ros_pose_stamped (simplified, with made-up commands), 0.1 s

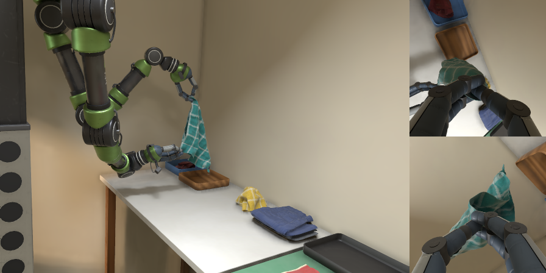R 533 26 998, 99 -9 5, 10 67 -73, 0, tips 0 -3 145, 12 0 146, -12 2 147. L 600 60 1222, 51 -1 -86, 76 -47 45, 0, tips 0 -1 144, 12 1 145, -12 -5 148. Base. Camera -226 -1282 1376, 55 81 -20, 83 -55 6
right_pose: {position: {x: 0.5328, y: 0.0257, z: 0.9981}, orientation: {x: -0.249, y: 0.643, z: -0.320, w: 0.650}}
right_gripper: {position: 0.0000}
right_thumb: {thumb_x: 0.0000, thumb_y: -0.0030, thumb_z: 0.1448}
right_index: {index_x: 0.0115, index_y: -0.0001, index_z: 0.1461}
right_middle: {middle_x: -0.0115, middle_y: 0.0019, middle_z: 0.1470}
left_pose: {position: {x: 0.5999, y: 0.0605, z: 1.2220}, orientation: {x: 0.828, y: 0.494, z: 0.223, w: 0.140}}
left_gripper: {position: 0.0000}
left_thumb: {thumb_x: 0.0000, thumb_y: -0.0011, thumb_z: 0.1437}
left_index: {index_x: 0.0115, index_y: 0.0010, index_z: 0.1453}
left_middle: {middle_x: -0.0115, middle_y: -0.0049, middle_z: 0.1476}
base: {forward: 0.0000, left: 0.0000, turn_left: 0.000}

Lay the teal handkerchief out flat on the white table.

right_pose: {position: {x: 0.5294, y: 0.0152, z: 1.0014}, orientation: {x: -0.248, y: 0.642, z: -0.320, w: 0.651}}
right_thumb: {thumb_x: 0.0000, thumb_y: 0.0193, thumb_z: 0.1312}
right_index: {index_x: 0.0115, index_y: -0.0175, index_z: 0.1359}
right_middle: {middle_x: -0.0115, middle_y: -0.0179, middle_z: 0.1357}
left_pose: {position: {x: 0.5998, y: 0.0603, z: 1.2221}, orientation: {x: 0.828, y: 0.494, z: 0.224, w: 0.140}}
left_thumb: {thumb_x: 0.0000, thumb_y: -0.0238, thumb_z: 0.1282}
left_index: {index_x: 0.0115, index_y: 0.0185, index_z: 0.1353}
left_middle: {middle_x: -0.0115, middle_y: 0.0182, middle_z: 0.1348}
base: {forward: -0.0001, left: -0.0001, turn_left: -0.001}
